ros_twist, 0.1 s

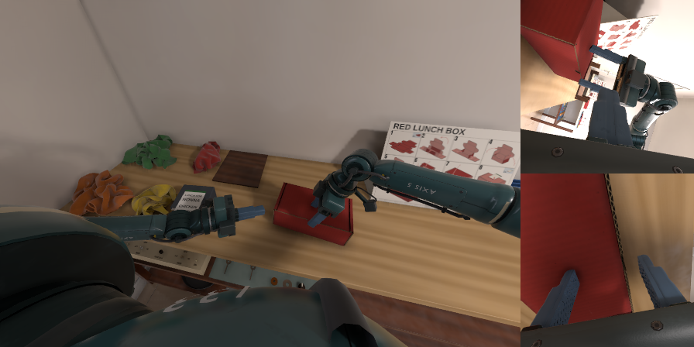R 459 -19 898, -4 28 -96, -100 0 4, 66. L 381 129 942, 59 -81 -8, 13 -1 99, 0. Base. Head 20 42. Camera 108 29 1343, 70 25 -67, 34 -94 0

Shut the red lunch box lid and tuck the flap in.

right_twist: {linear: {x: 0.000, y: 0.000, z: -0.004}, angular: {x: 0.00, y: 0.00, z: 0.00}}
right_gripper: {position: 0.066}
left_twist: {linear: {x: 0.000, y: 0.000, z: 0.000}, angular: {x: 0.00, y: 0.00, z: 0.00}}
left_gripper: {position: 0.000}
cmd_vel: {linear: {x: 0.000, y: 0.000}, angular: {z: 0.00}}
head: {pan: 0.00, tilt: 0.00}
